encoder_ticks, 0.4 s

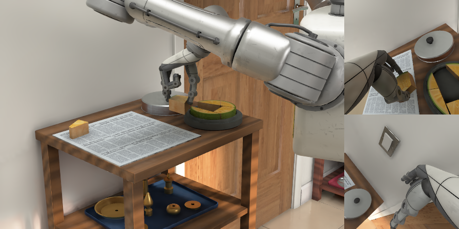R joints 74 85 -33 93 -95 92 -153, 584 -381 330, 0 0 -100, 100 0 0, 104, tips 9 -10 133, 25 112 135, 7 113 135, -11 113 131. L joints 107 25 -93 128 63 -86 128, 481 -116 90, 0 1 -100, -100 3 0, 31, tips 13 -17 134, 16 -80 135, 7 -48 69, -11 -45 62. Torso joints 547. Camera -114 1210 546, 40 -86 -33, -91 -42 -1
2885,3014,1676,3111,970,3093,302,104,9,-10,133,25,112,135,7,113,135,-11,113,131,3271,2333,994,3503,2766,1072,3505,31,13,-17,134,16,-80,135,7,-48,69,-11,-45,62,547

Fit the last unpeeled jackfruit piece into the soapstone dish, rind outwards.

2888,3012,1676,3110,970,3095,302,104,9,-10,133,25,112,135,7,113,135,-11,113,131,3306,2183,1032,3383,2823,1038,3548,16,13,-24,133,16,-75,135,7,-48,69,-11,-45,61,546
